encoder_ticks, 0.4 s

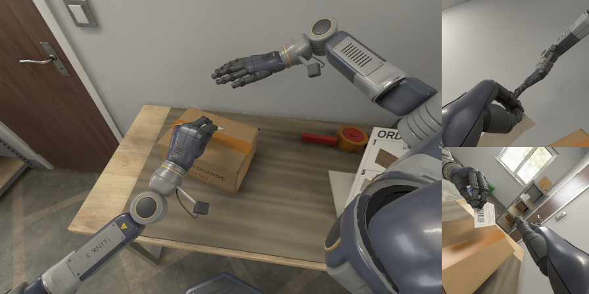R joints 61 90 -80 66 136 -73 -71, 559 -274 271, 17 28 -94, 30 90 32, 28, tips 56 104 74, 26 141 100, 4 153 102, -18 145 97, -39 123 85. L joints 35 38 -95 107 -71 -21 106, 459 -129 255, 61 -71 -35, -25 25 -94, 0, tips 15 -45 123, 24 -53 125, 6 -54 125, -11 -43 56, -22 -41 51. Torso joints 569. Base. Head -20 50. Camera 106 -28 625, 60 -22 -77, -34 -94 0
2745,3071,1133,2804,3598,1220,1236,28,56,104,74,26,141,100,4,153,102,-18,145,97,-39,123,85,2450,2478,969,3264,1242,1808,3250,0,15,-45,123,24,-53,125,6,-54,125,-11,-43,56,-22,-41,51,569,0,0,2048,1820,2617

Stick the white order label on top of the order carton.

2608,3121,1085,2681,3569,1106,1160,28,56,104,74,27,144,96,4,153,102,-18,145,97,-39,123,85,2487,2429,950,3229,1069,1849,3382,0,18,-82,100,18,-30,112,4,-33,111,-11,-43,56,-21,-41,51,568,0,0,2048,1819,2617
